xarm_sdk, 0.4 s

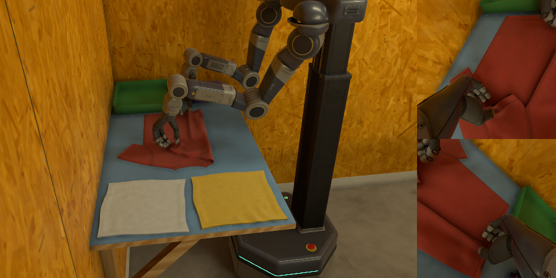R 452 -144 830, -31 0 -95, 95 0 -31, 22, tips 15 28 125, 21 66 125, 4 65 126, -12 66 122, -28 67 110. L 526 118 832, -28 15 -95, -84 44 32, 23, tips 15 -28 124, 21 -66 125, 4 -66 125, -12 -66 122, -27 -68 110. Base. Camera 563 1373 1564, -12 -86 -50, -99 14 -1
right.set_servo_cartesian([452.4, -143.5, 830.0, -161.7, 0.1, 90.1])
right.set_gripper_position(197)
right.move_thumb(15.1, 28.3, 124.5)
right.move_index(20.7, 65.6, 125.3)
right.move_middle(4.1, 65.5, 125.7)
right.move_ring(-12.4, 65.8, 121.8)
right.move_little(-28.1, 67.2, 109.7)
left.set_servo_cartesian([525.5, 117.7, 831.7, 161.4, -0.1, -118.0])
left.set_gripper_position(201)
left.move_thumb(15.2, -28.0, 124.3)
left.move_index(20.8, -65.5, 125.4)
left.move_middle(4.0, -65.8, 125.1)
left.move_ring(-12.4, -65.6, 121.7)
left.move_little(-27.4, -67.7, 109.5)
base.move(0.0, 0.0, 0.0)

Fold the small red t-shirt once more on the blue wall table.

right.set_servo_cartesian([479.8, -142.1, 839.3, -170.5, 0.1, 90.1])
right.move_thumb(15.1, 28.2, 124.9)
right.move_middle(4.2, 65.4, 125.7)
right.move_little(-28.0, 67.4, 109.7)
left.set_servo_cartesian([549.7, 109.1, 841.2, 170.2, 0.1, -118.0])
left.set_gripper_position(204)
left.move_thumb(15.1, -28.1, 124.3)
left.move_index(21.4, -65.4, 125.3)
left.move_middle(4.3, -66.5, 125.2)
left.move_ring(-12.2, -65.5, 121.9)
left.move_little(-27.4, -67.9, 109.5)
base.move(0.1, 0.0, 0.0)
